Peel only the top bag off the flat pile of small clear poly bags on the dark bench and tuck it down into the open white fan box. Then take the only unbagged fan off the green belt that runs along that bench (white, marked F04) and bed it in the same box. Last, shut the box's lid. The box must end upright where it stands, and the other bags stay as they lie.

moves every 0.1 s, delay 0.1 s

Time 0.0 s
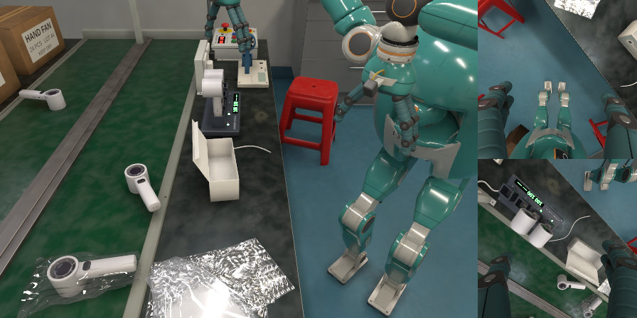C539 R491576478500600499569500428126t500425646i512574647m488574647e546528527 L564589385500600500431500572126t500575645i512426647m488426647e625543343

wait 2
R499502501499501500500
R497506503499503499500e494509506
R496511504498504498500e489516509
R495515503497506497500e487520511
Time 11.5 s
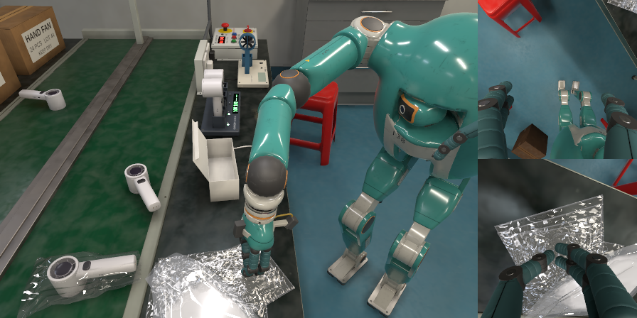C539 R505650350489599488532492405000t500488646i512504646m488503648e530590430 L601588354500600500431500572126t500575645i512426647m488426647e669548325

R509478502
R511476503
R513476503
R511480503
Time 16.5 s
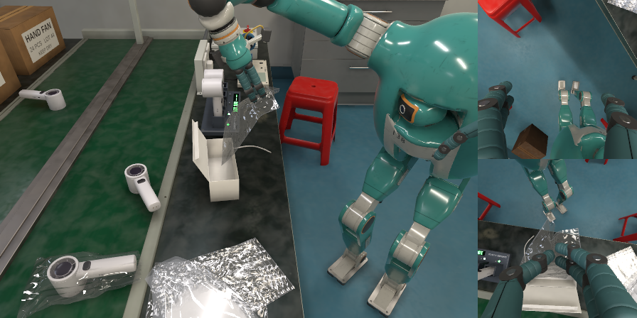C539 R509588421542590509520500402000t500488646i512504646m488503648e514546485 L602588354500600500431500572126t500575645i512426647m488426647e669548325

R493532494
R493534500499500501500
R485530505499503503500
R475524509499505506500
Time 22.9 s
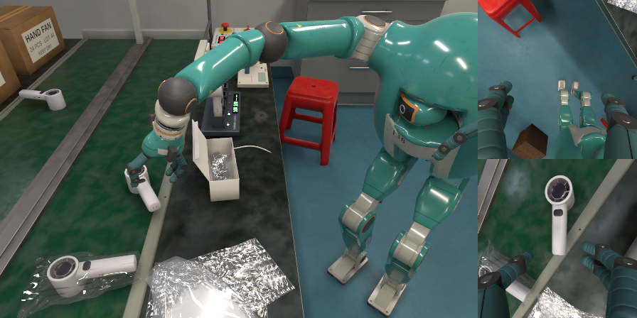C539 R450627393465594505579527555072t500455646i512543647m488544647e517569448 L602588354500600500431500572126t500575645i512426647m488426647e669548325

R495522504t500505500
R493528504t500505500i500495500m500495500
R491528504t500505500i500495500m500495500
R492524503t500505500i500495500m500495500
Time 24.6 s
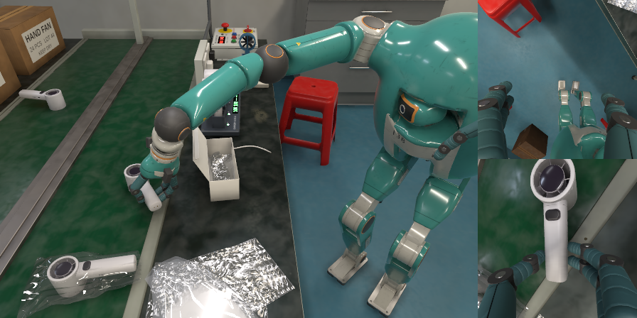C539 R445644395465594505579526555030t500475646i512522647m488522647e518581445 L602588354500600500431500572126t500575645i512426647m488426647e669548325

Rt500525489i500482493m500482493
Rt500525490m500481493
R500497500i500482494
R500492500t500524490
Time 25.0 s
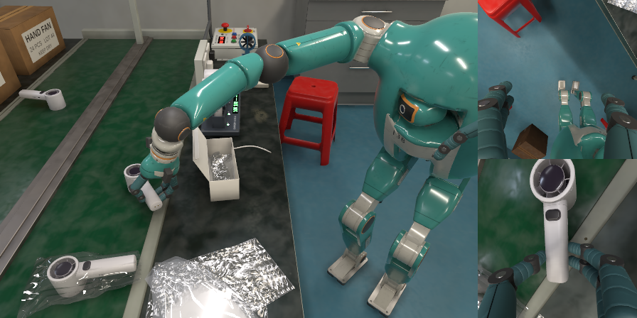C539 R445644395465594505579526555027t500477645i512522646m488521647e518581445 L602588354500600500431500572126t500575645i512426647m488426647e669548325

R500485500
R500478500
R502467501500501500500
R506459502500503500500
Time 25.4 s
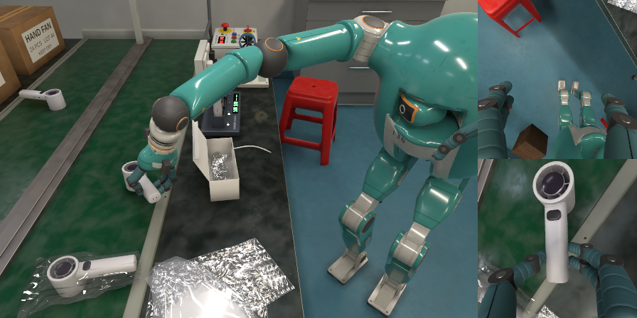C539 R445636395465594505579526555027t500477645i512522647m488521647e517577445 L601588354500600500431500572126t500575645i512426647m488426647e669548325

R510452504499505500500
R514449506499507500500e497463517
R520451509498509499500e499463522
R528457511498510498500e499467528
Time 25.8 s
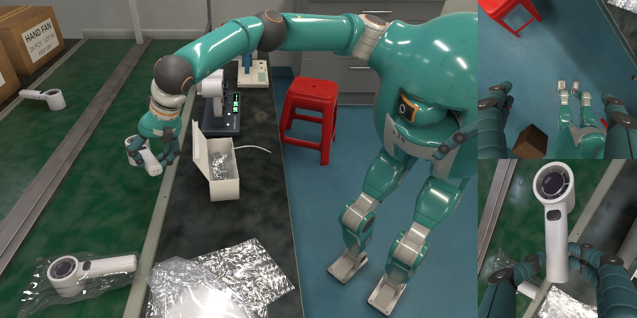C539 R450614397466594506584528547027t500477645i512521647m488521647e516563452 L601588354500600500431500572126t500575645i512426647m488426647e669548325

R537469516498510498500e497471536
R544478518497511499500
R549490520497512498500
R551495520497512498500
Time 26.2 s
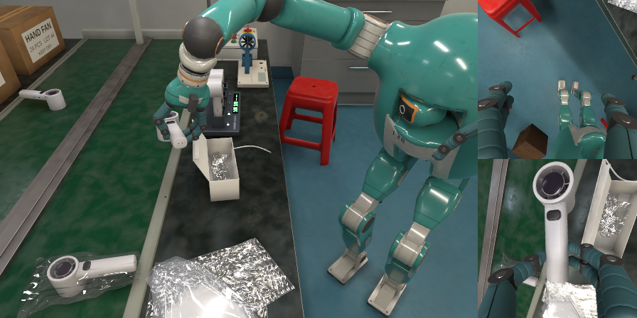C539 R468602405468595507591528532027t500477645i512521647m488521647e515550467 L602588354500600500431500572126t500575645i512426647m488426647e669548325

R550501520497512498500
R545508518497511498500
R531522512498509498500
R515533505499506498500e497506503
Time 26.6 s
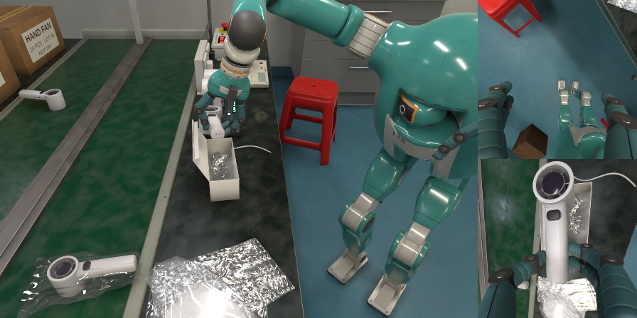C539 R488604413471595507595528514027t500477645i512521647m488521647e514546482 L602588354500600500431500572126t500575645i512426647m488426647e669548325

R505530501
R502519499500501499500
R501510500
hold
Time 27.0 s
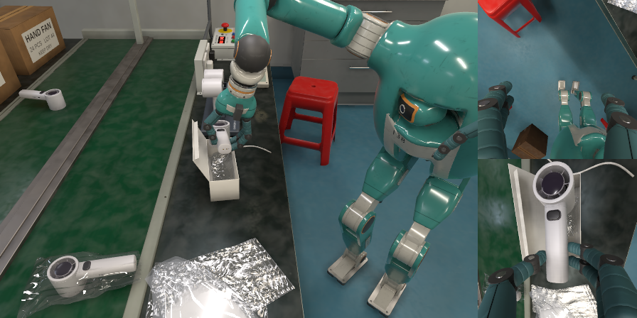C539 R490616413473596508596526510027t500477645i512521647m488521647e513549482 L601589354500600500431500572126t500575645i512426647m488426647e669548325

hold
hold
R499502501501501500500
R498507501503502499500
R497514502504502499500
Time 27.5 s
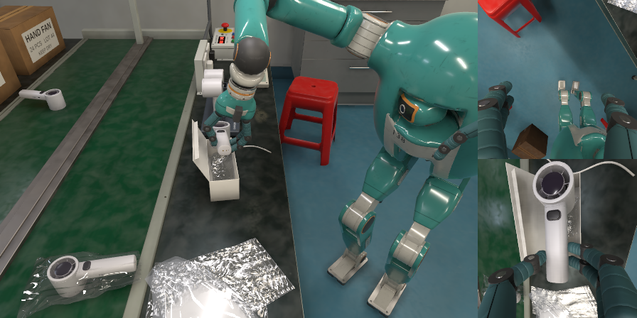C539 R490617414473596509596526509027t500477645i512521647m488521647e513549482 L602588354500600500431500572126t500575645i512426647m488426647e669548325

R496520502504502499500
R497524502
R498525501
R499524500
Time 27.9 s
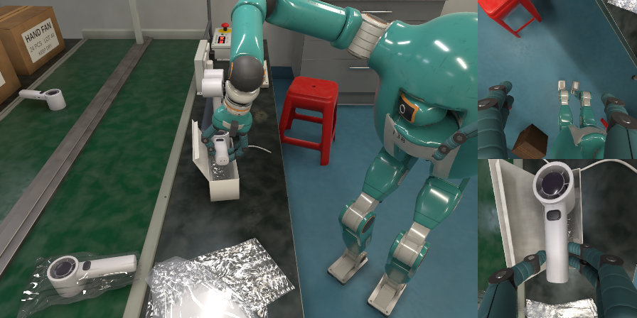C539 R489626415475596514597524508027t500477645i512521647m488521647e512553479 L601588354500600500431500572126t500575645i512426647m488426647e669548325

R499521500
R499517500
R500513500
R500509500
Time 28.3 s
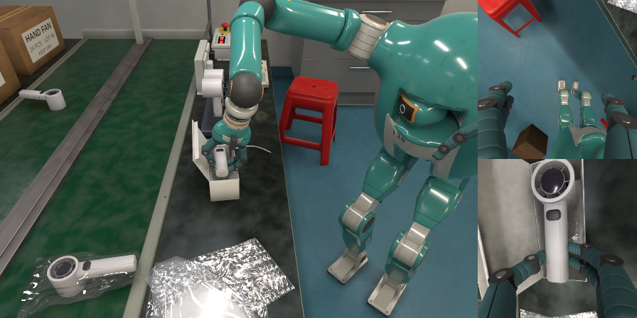C539 R488635415475596514597524508027t500477645i512521647m488521647e511557478 L602588354500600500431500572126t500575645i512426647m488426647e669548325

R500505500
R500505500
hold
hold
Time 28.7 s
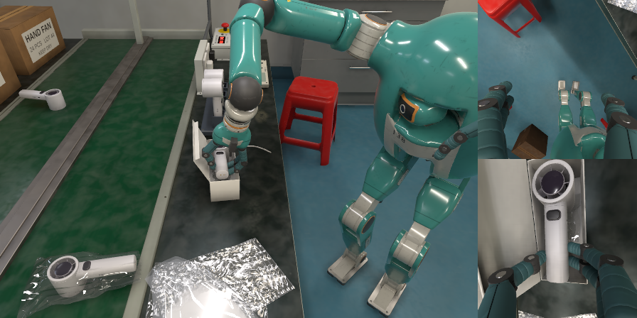C539 R488636414476596513597524508027t500477645i512521647m488521647e510558477 L602588354500600500431500572126t500575645i512426647m488426647e669548325

hold
hold
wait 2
R499503501t500513496i500490497m500489497
R499501500t500501500i500499500m500499500
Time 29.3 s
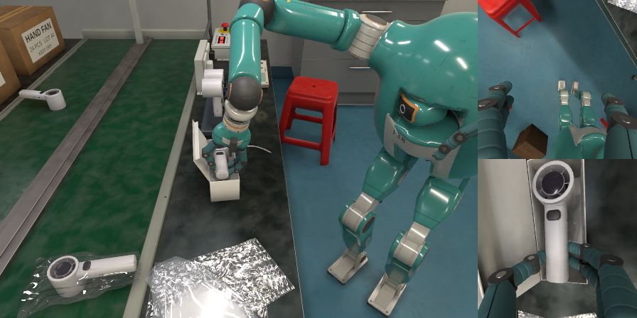C539 R488636414476596513597523508027t500477645i512521647m488521647e510558477 L602588354500600500431500572126t500575645i512426647m488426647e669548325

Rt500499500i500501500m500501500
R500500500t500498500i500503500m500503500
R500496501e502493500
R501489501500500500500e502492502
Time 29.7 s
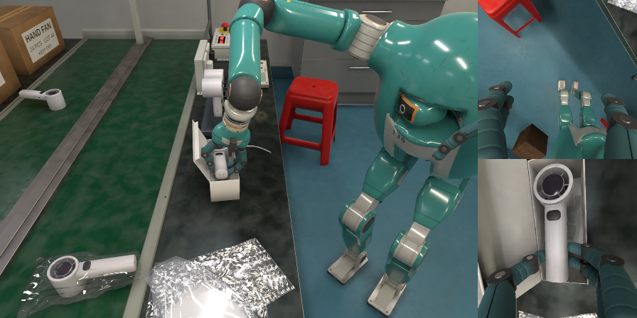C539 R488636414476596513597523508031t500474646i512523647m488523647e510558477 L602588354500600500431500572126t500575645i512426647m488426647e669548325

R502476502498499499500m500502500e502490510
R503466504496499498500i500501500
R504460507493498496500
R505459509491496495500
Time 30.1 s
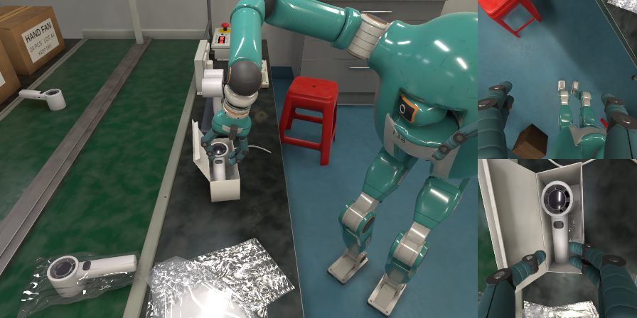C539 R489626415477597510597522508034t500474646i512525647m488525647e511553482 L602588354500600500431500572126t500575645i512426647m488426647e669548325

R505469508492497496500
R503481506495498497500t500499500
R501491502
hold
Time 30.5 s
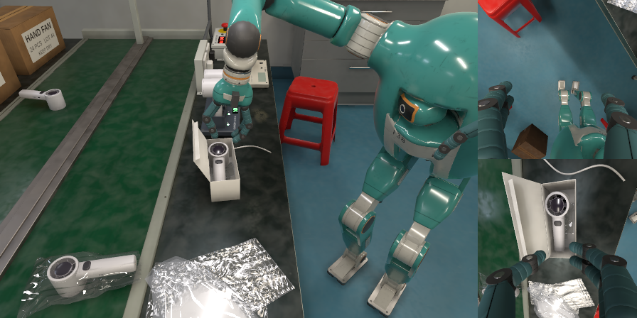C539 R491612418482598498598518511034t500474646i512525647m488526647e513550493 L602588354500600500431500572126t500575645i512426647m488426647e669548325

R500500500
hold
R499500500t500496500i500504500m500503500
R494500502t500488500i500512500m500512500
R487501505t500487500i500513500m500513500
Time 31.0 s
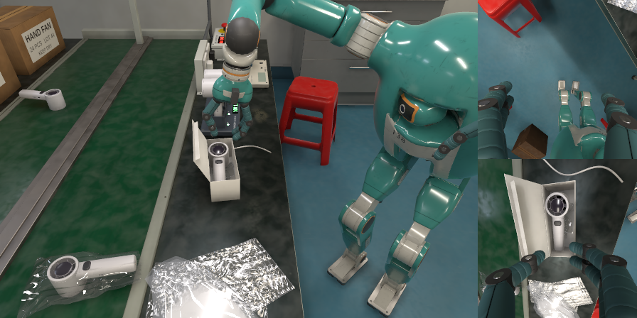C539 R491612419483598498598518511036t500473646i512526647m488526647e513550493 L602588354500600500431500572126t500575645i512426647m488426647e669548325

R476502509
R467503512
R467510512500499500500
R473519510e498507501
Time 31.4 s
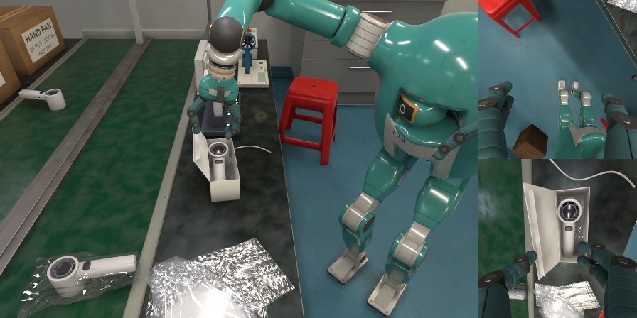C539 R481612422483599498598517511061t500461646i512538647m488538647e513552495 L602588354500600500431500572126t500575645i512426647m488426647e669548325

R485528506e498507500
R500531503e498507501
R516520503
R528506504
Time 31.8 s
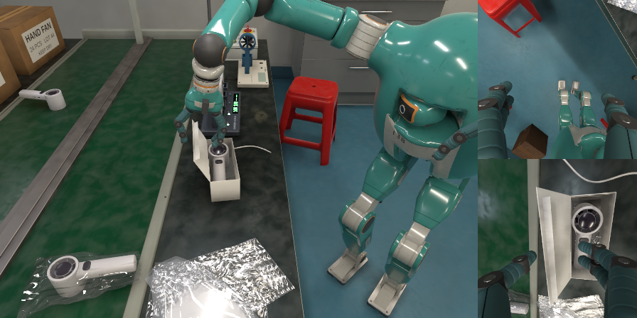C539 R475623425483599498598517512061t500460646i512538647m488539647e512555495 L601588354500600500431500572126t500575645i512426647m488426647e669548325

R534498504
R535497504
R533502504
R532509503
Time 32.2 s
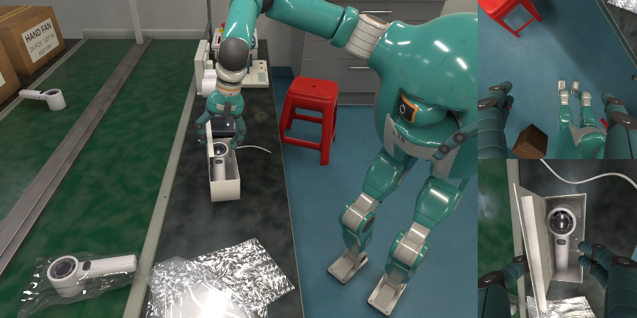C539 R488624427482598498598518512062t500460646i512538647m488539647e513554500 L602588354500600500431500572126t500575645i512426647m488426647e669548325

R527515503500500499500
R521518503
R513516502
R507511501
